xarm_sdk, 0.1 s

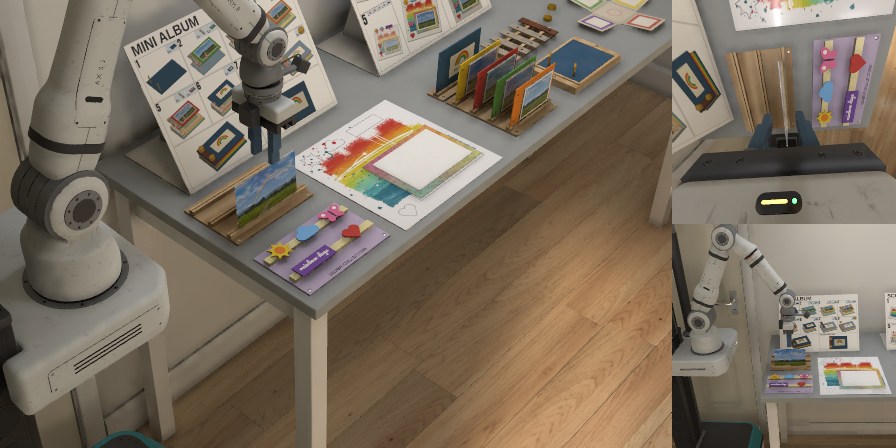R 467 1 145, 0 0 -100, 4 -100 0, 33. Base. Camera -566 -1176 1286, 55 53 -64, 70 -71 1
arm.set_servo_cartesian([467.5, 0.6, 144.6, 179.9, 0.3, 2.5])
arm.set_gripper_position(256)
base.move(0.0, 0.0, 0.0)

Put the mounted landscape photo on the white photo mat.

arm.set_servo_cartesian([468.0, 0.6, 138.4, 179.9, 0.4, 2.5])
base.move(0.1, 0.0, 0.0)
